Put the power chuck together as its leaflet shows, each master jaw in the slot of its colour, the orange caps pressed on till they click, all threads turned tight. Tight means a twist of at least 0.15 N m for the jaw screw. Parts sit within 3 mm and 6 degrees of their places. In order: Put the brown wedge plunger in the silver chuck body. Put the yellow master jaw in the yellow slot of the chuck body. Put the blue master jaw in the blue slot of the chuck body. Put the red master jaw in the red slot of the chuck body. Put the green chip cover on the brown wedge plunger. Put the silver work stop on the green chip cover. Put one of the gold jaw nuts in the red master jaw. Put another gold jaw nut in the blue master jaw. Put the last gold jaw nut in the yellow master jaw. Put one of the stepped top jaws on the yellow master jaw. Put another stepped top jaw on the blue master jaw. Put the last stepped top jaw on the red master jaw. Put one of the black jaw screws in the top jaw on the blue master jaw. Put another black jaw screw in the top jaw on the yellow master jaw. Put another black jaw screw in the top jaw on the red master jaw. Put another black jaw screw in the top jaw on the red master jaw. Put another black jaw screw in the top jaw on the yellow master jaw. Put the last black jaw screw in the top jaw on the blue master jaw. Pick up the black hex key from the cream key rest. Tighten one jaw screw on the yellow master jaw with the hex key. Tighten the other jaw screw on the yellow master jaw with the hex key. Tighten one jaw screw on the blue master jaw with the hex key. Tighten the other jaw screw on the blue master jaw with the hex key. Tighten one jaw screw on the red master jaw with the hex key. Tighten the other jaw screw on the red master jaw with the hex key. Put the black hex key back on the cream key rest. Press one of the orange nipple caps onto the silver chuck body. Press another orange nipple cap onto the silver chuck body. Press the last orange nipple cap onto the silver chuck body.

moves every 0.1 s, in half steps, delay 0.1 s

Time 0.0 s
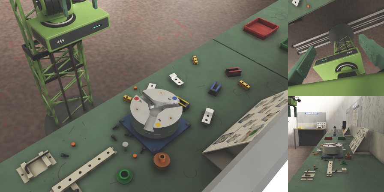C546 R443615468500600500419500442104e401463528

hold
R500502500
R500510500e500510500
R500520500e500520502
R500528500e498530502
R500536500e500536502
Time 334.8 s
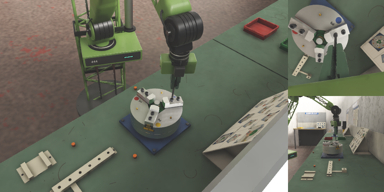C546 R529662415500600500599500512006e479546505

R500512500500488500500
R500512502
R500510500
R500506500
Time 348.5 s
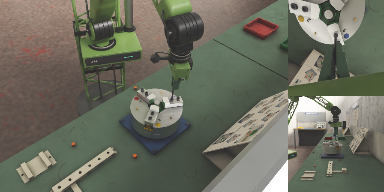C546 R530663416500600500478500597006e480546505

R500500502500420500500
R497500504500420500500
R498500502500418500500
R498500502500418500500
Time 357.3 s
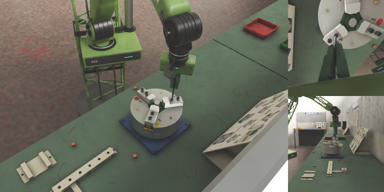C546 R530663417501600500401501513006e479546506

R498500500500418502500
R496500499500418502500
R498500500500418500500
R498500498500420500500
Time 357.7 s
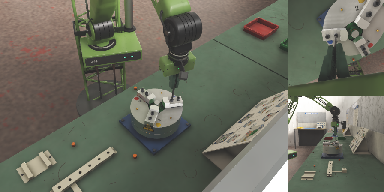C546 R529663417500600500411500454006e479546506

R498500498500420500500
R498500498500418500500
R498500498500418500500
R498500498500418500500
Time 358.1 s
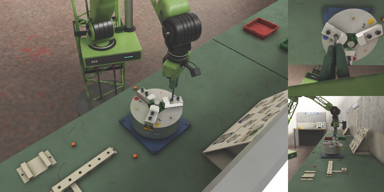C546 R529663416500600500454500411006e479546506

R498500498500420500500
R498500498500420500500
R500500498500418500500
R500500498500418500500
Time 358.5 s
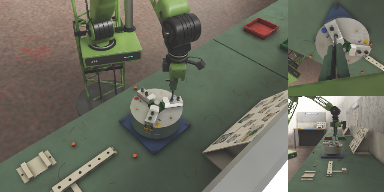C546 R528663416500600500512500401006e479546505

R501500496500418500500
R501498496500418500500
R500500498500420500500
R502500500500420500500
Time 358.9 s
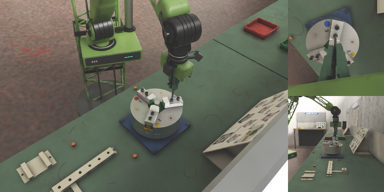C546 R529663415500600500567500426006e479546505

R502500498500418500500
R502502498500430500500
R500508500500462500500
R500512500
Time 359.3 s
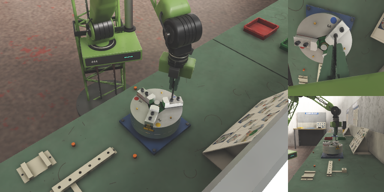C546 R529663415500600500595500470006e479547505

R500512500
R500510500
hold
hold
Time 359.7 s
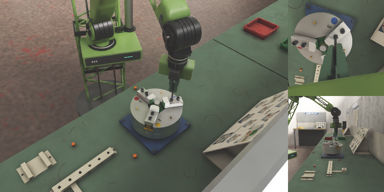C546 R529665415500600500596500471006e480547504

R500500500500534500500
R498500502500566500500
R498500502500580500500
R498500502500580500500
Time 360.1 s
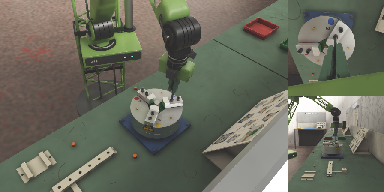C546 R529665415500600500582500443006e479547504

R500500502500580500500
R500500502500580500500
R500500502500582500500
R500500502500582500500
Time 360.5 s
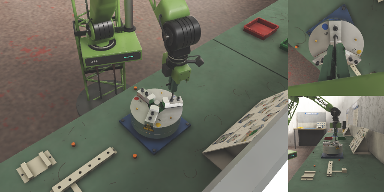C546 R528665415500600500535500407006e479547504

R499500504500580500500
R501500504500580500500
R502500502500580500500
R502500502500580500500
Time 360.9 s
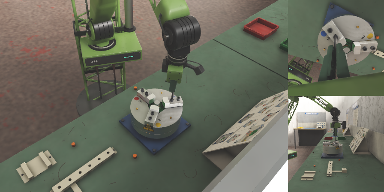C546 R528665416500600500476500403006e479547505

R502500502500582500500
R502500502500582498500
R502500502500580498500
R502500500500580500500
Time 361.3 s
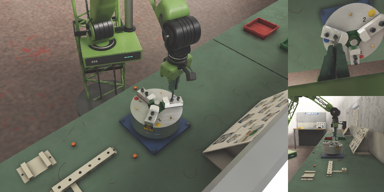C546 R529666417500600500425501434006e479547505

R504500501500580500500
R504500501500580500500
R504500501500582500500
R504500499500582500500
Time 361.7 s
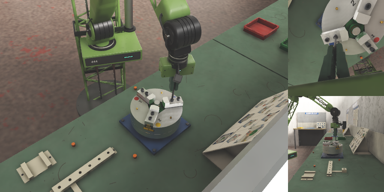C546 R529666417500600500401500487006e479547505

R502500498500580500500
R502500498500580500500
R502500498498580500500
R502500498498580500500
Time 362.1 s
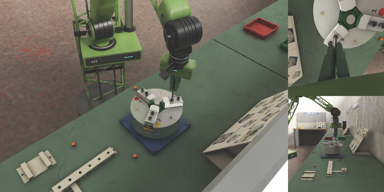C546 R530666417500600501411500546006e480547505

R502500498498582500500
R501500496500582500500
R501500496500580500500
R501500496500580500500
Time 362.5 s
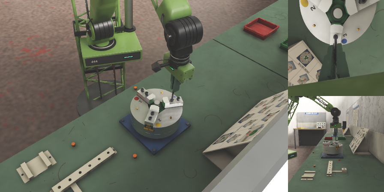C546 R530666416500600500453500588006e480547505

R501500496498582500500
R501500496498582500500
R501500496500580500500
R499500496500580500500
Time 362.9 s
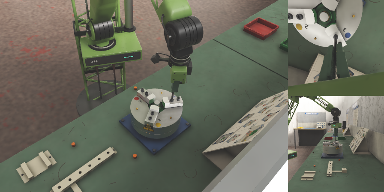C546 R530666416500600500512500599006e480547504

R498500498498580500500
R498500498498580500500
R498500498500578500500
R498496498500548500500
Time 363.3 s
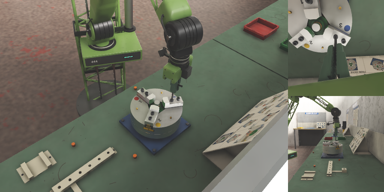C546 R530666415500600500565500576006e480547504

R500494500500510500500
R500488500500492500500
R500486500500492500500
R500490500500472500500
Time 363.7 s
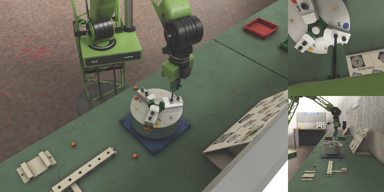C546 R530664415500600500573500569006e480547504

R502496502500440500500
R502500502500424500500
R501500504500420500500
R502500502500418500500
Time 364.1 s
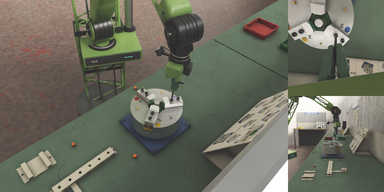C546 R530663415500600500537500593006e480547505

R502500502500418500500
R500500502500420500500
R499500504500420500500
R499500504500418500500
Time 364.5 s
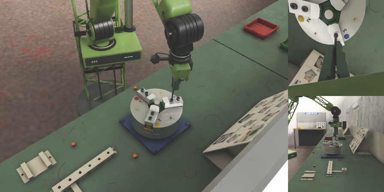C546 R530663416500600500478500597006e480547505

R500500502500418500500
R500500502500420500500
R498498502500420500500
R498498502500418500500
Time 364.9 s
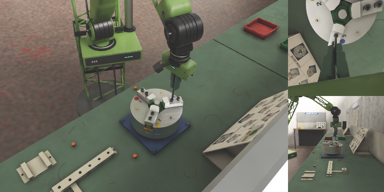C546 R530663416500600500426500567006e480546506

R498500502500418500500
R498500502500418500500
R498500502500420500500
R496500499500420500500
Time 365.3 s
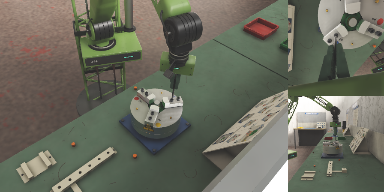C546 R530663417500600500401500513006e479546506

R496500499500418500500
R498498500500418500500
R498500500500418500500
R498500498500418502500
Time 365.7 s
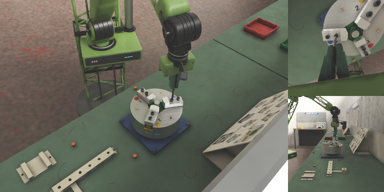C546 R529663417501600500411500454006e479546506

R496500497500420502500
R498500498500420500500
R498500498500418500500
R498500498500418500500
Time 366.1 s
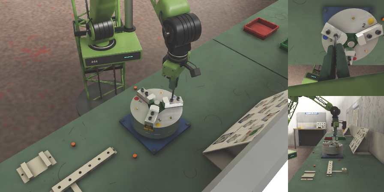C546 R528663416500600500453500412006e479546506

R500500498500420500500
R498500498500420500500
R500500498500418500500
R500500498500418500500
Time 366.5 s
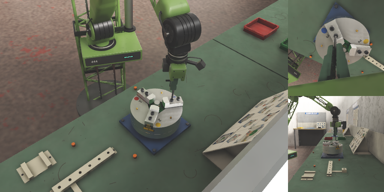C546 R528663416500600500512500401006e479546505

R501500496500418500500
R501500496500418500500
R502500498500420500500
R502500498500420500500
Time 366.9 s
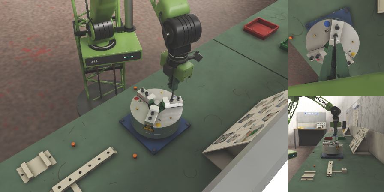C546 R529663415500600500567500426006e479546505

R502500498500418500500
R500502498500430500500
R500508500500462500500
R500512500
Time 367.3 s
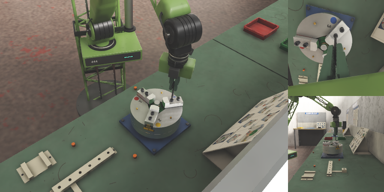C546 R529663415500600500595500470006e479547504

R502512500
R500508500
R500506500
R500502500
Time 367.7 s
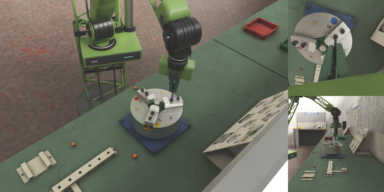C546 R529666415500600500596500471006e480547504

hold
hold
R500500500500534500500
R498500502500570500500
R498500502500584500500
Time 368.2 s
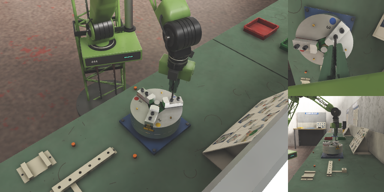C546 R529666415500600500589500455006e480547504

R498500502500584500500
R498500502500584500500
R498500502500584500500
R500500502500584500500
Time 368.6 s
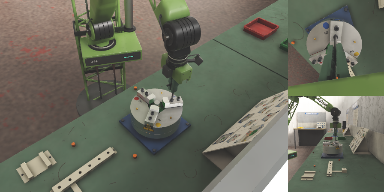C546 R528666415500600500546500411006e479547504

R499500504500584500500
R499500504500582500500
R502500502500582500500
R502500502500582500500
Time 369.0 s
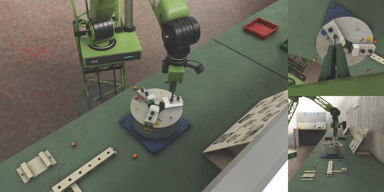C546 R528666416500600500486500401006e479547504

R502500502500580500500
R502500502500580500500
R502500502500580500500
R502500502500580500500
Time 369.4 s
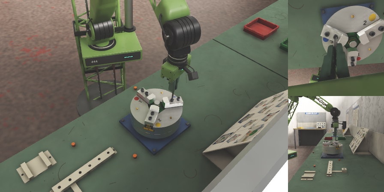C546 R529666417500600500432500427006e479547505

R502500500500580500500
R504500501500580500500
R504502501500580500500
R502502500500582500500
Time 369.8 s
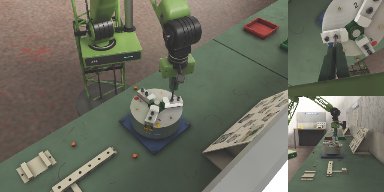C546 R529666417500600500403500477006e480547505

R502500498500582500500
R502502498500580500500
R502502498498580500500
R502502498498580500500
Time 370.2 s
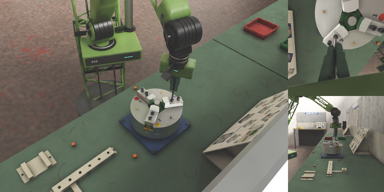C546 R530666417500600501407500536006e480547505

R503502496500582500500
R503502496500580500500
R501502496500568500500
R500502498500554500500
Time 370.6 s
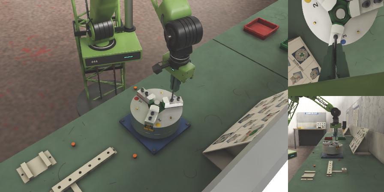C546 R530666416500600500442500582006e480547504

R500502498500538500500
R500502498498526500500
R500502498500520500500
R500502498500518500500
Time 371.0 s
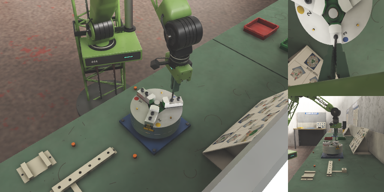C546 R530666416501600500465500594006e480547504

R500502498500518500500
R500502498500518500500
R500502498500518500500
R500502498500518500500
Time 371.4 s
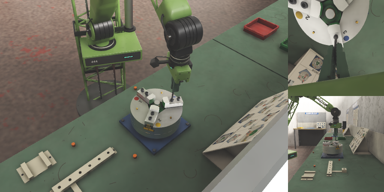C546 R530666416500600500477500597006e480547504

R500502498500520500500
R500502498500520500500
R500502498500518500500
R500502498500518500500
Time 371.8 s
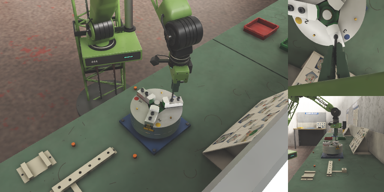C546 R530666416500600500490500600006e480547504

R500502498500520500500
R498502498500520500500
R498502498500520500500
R500502498500520500500
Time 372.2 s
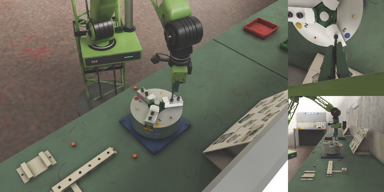C546 R530666416500600499503501600006e480547504

R500502498500520500500
R500502498502518500500
hold
hold
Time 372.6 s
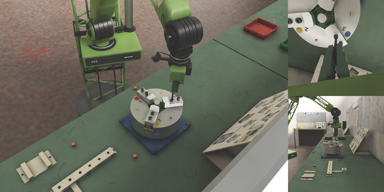C546 R531666416500600500515500599006e480547504

R500500500500500500500
hold
R500500500500500500500
hold
hold
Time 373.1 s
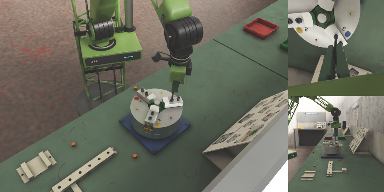C546 R530666416500600499514500599006e480547504

R500500500502490500500
R500500500502480500500
R498492498500484500500
R498482498500492500500
